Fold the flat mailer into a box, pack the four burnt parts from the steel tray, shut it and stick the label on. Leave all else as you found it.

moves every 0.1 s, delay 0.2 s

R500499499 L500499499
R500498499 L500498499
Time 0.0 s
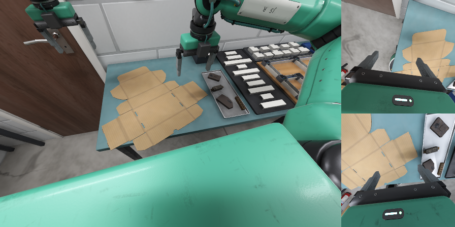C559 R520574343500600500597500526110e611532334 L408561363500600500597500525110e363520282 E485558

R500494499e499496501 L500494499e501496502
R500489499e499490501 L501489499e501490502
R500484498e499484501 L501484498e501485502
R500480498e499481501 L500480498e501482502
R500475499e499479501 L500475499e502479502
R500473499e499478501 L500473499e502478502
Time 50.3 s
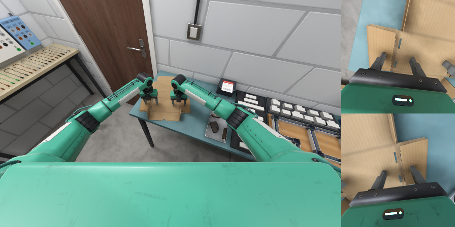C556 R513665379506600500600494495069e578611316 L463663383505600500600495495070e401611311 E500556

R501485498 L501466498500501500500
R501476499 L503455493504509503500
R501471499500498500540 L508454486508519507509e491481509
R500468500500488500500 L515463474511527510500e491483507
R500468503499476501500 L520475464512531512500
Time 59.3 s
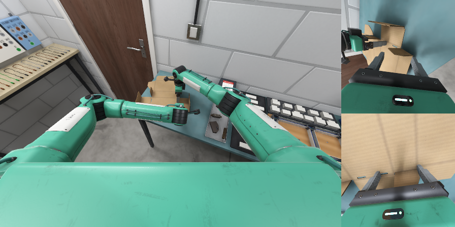C556 R512666401500600500505500600105e565596326 L511649354506577564497564424078e416598324 E500556

hold
L500500500
L493503498500501498500
L482507495500503495500
L471512496500506493507
L467516501500508491500
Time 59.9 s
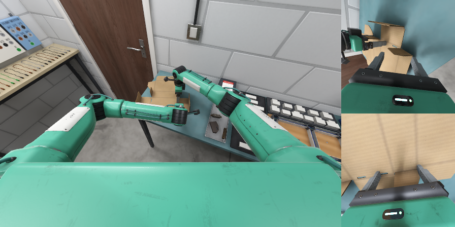C556 R511666401500600500505500600105e565596326 L507650353510576564497564424078e410598323 E500556

L471514505500509490505
L480508509499508490500
L490504510499508490500
L497502508500508490500e479493491
L499503505500507492482
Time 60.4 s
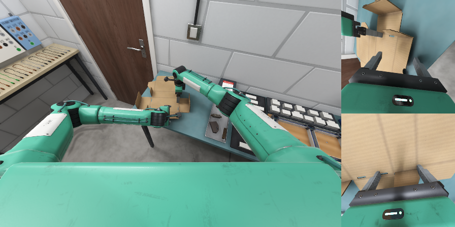C556 R512666401500600500505500600105e566596326 L495656356530574561497564423090e387597313 E500556

L500504504
L501504503500501499472
L502502503
L501501504
hold
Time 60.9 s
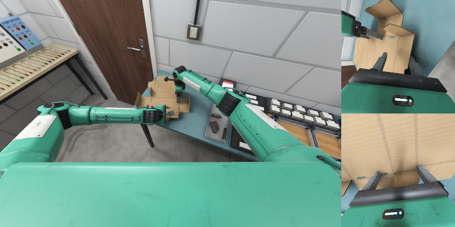C556 R512666402500600500505500600105e566596327 L495658359542571557497564423050e383596311 E500556

hold
L500499501501499500478
hold
hold
hold
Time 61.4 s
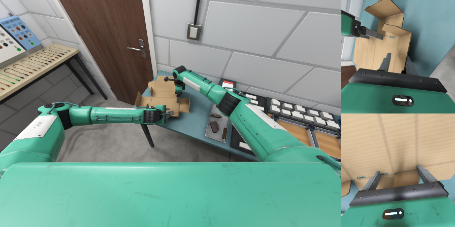C556 R512666402500600500505500600105e566596327 L495658359542570557497564423029e383597311 E500556

L501499501500500501471
hold
hold
hold
hold
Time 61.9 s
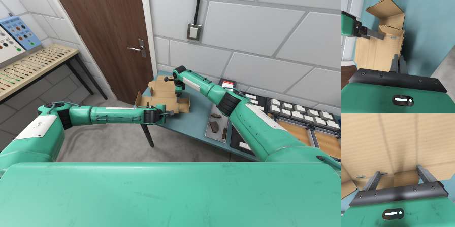C556 R512666402500600500505500600104e566596327 L495658360542570558496565424003e384596312 E500556

hold
R503496507500499500500 L501499502489499500500
R505488515500499500475 L501498505479498500500
R506483513 L501497506475498500500
R505486502 L500498505475499500500
R504491494 L500499505476500500500
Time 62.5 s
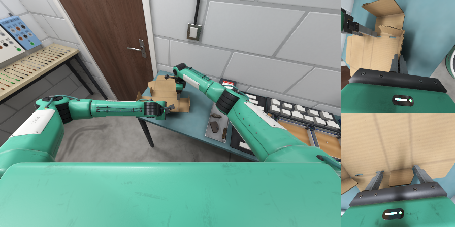C556 R514662406500600500504500600079e563593328 L495656362540584537496542409003e386587317 E500556

R502495491e510499500 L500500505476499500500
R500496489 L501501505476499500500
R499495487 L501501506477499501500
R499492486 L501502504486498500500
R500489485
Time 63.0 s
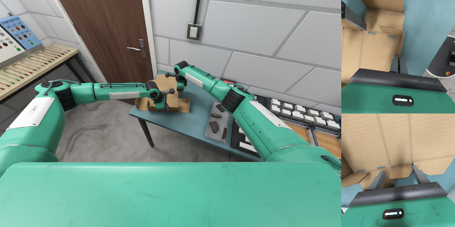C556 R514659402500600501504499600081e570593327 L495655365539592501494504400003e393579324 E500556

R499487483496499500500 L500502500
R499487481494499500500
R498488480492500501500
R498490479492500501500
R499494477
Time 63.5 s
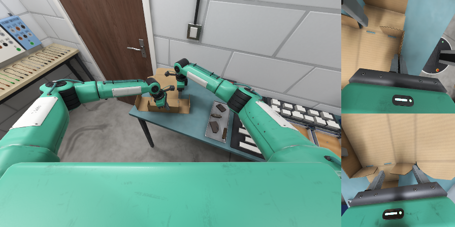C556 R514650395500600496504504600081e576592327 L495655365539592497494499400003e394580324 E500556

R500498476498500500500
R500502476501500500500
R500506477502500499494
R499510479502500499500
R500512481
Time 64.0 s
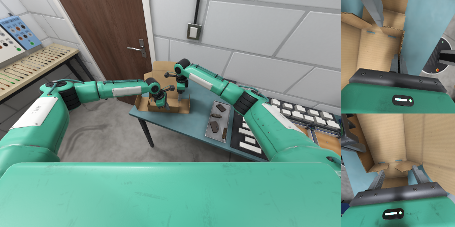C556 R513648385500600500504500600074e583595325 L495655365539592497494499400003e394580325 E500556

R500511488499500500500
R501509495498500500500 L500502502500498501500
hold
hold
R500507497498502500500
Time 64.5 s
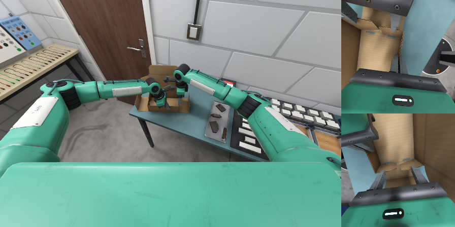C556 R513650381500600502504498600074e586597323 L495655366540592498495500400002e394580325 E500556

R500507495498503500500
R500507494
R499507494 L499502500501499501528
R499507494
hold
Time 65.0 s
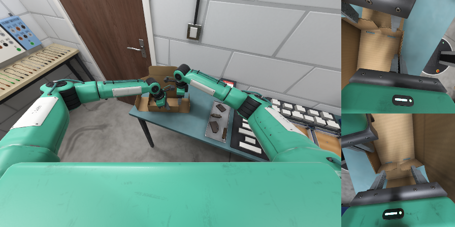C556 R513650380500600502506498600074e587597322 L495655365540592498495500400008e394580324 E500556

L500500499
L499497499499498500500
L492484498498493501500
L483471498497485503540e486478499
L472465497494473506540
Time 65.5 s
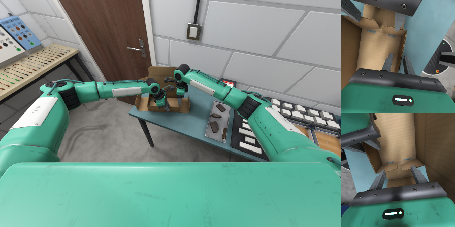C556 R513650379500600500506500600074e586597322 L493653365539592499501499400030e392578324 E500556

L463466497491464507540
L455474498491460508540
L451482500491458508529
L451490508490458508500e482486490
L453497518490458508500e492488496
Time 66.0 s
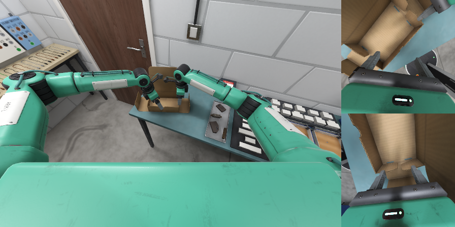C556 R513650379500600500506500600074e586597322 L473638365524597507562490422110e379566319 E500556

L458503529490459509500
R500507498 L464507534491460508500
L472507531493469506500
L479506524495480504500
L488503513498490503500
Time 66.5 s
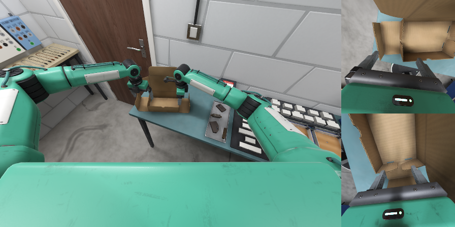C556 R513650379500600500506500600074e586597322 L452640379508600501599493485110e379563319 E500556

hold
hold
hold
L500518499500499500500
L501536499e509517503
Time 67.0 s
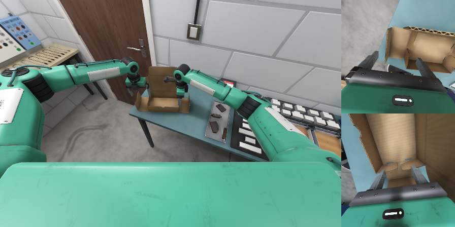C556 R513650379500600500506500600074e587597322 L448641383505600500600495494110e381564320 E500556

L503543499e512520504
L505539500e513519504
L508533498
L510525498
L512515499
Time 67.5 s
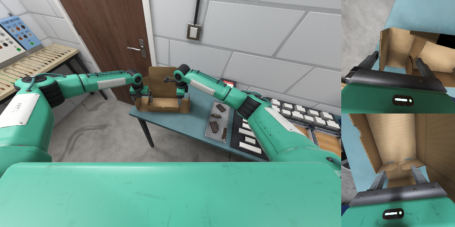C556 R513650379500600500506500600074e587597322 L450661383505600499600495495110e386573322 E500556

L512506499
L509501499
L506498499
L506491499500500498500
L507482499500500496500
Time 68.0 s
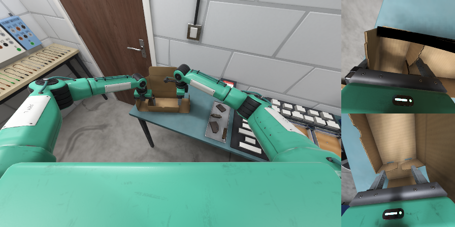C556 R513650379500600500506500600074e587597322 L454665383504600499600496495110e390576323 E500556

L508476499500500494500
L511474498500500491500e491492497
L513473498500500488500
L512476499499500485500
L497491499499500480500
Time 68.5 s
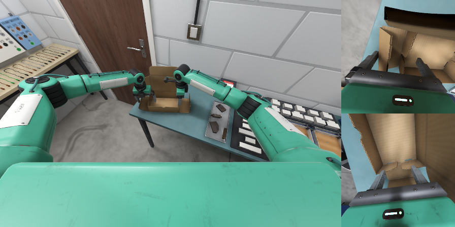C556 R513650379500600500506500600074e587597322 L458654383516599499599484495110e385572321 E500556

L482505500499500476500
L479510500498500472500
L485508500499499472500
L492504500500499483500
L498500500500500494500
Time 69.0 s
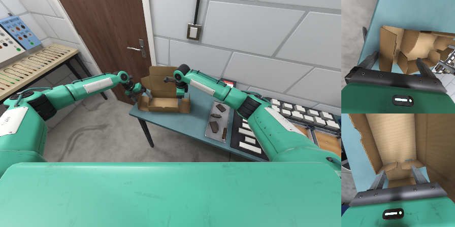C556 R513650379500600500506500600074e587597322 L451655383560580497580440496110e373584309 E500556

hold
hold
L506500499
L511500499e506499506
L512495499e505496506
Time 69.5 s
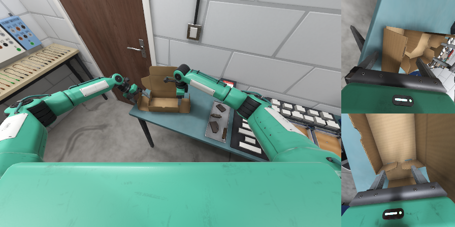C556 R513650379500600500506500600074e587597322 L452655383562579497579438496110e372586307 E500556

L509487500
L509484499
L512483499
L515483499
L516485499
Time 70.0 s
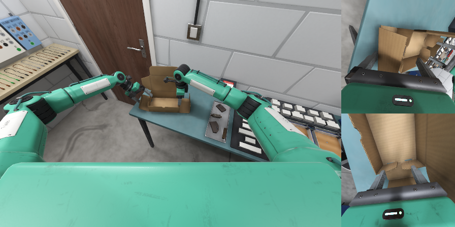C556 R513650379500600500506500600074e587597322 L456649383561579497579439496110e373583309 E500556

L515488501500500499500
L512492504500500498490
L509496506500500497500
L507500506500500497480
L506502505500500496500
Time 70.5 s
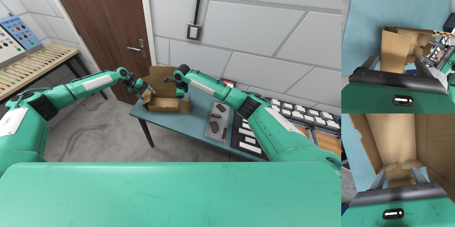C556 R513650379500600500506500600074e587597322 L463644385563577496577437496090e375582312 E500556

L504504505501500497480
L504510503502499508500
L504514503505497520491e512481516
L504515503511495528500
L502514503516494530495
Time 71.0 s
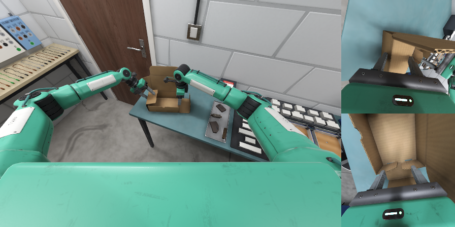C556 R513650379500600500506500600074e587597322 L465648387554584500584446495051e379581315 E500556

L500514503519494528500
L499514504519495524497
L499514504519497518500
L498514504520498513495
L496513504519499509500
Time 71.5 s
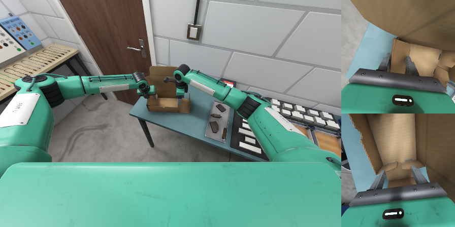C556 R512650379500600500506500600074e586598322 L465655389511593534599491494044e386572323 E500556

L496511504518500504494
L494507502513500501500e497510496
L492503500507500501467
L492501500503500501500
L495500500
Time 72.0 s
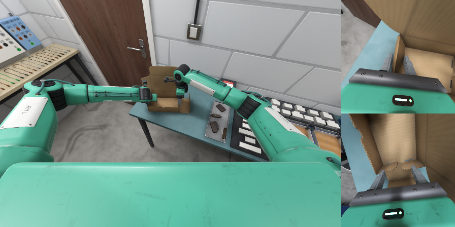C556 R512650379500600500506500600074e586597322 L462660390504581558600500494011e385576321 E500556

L499500500
hold
hold
hold
hold
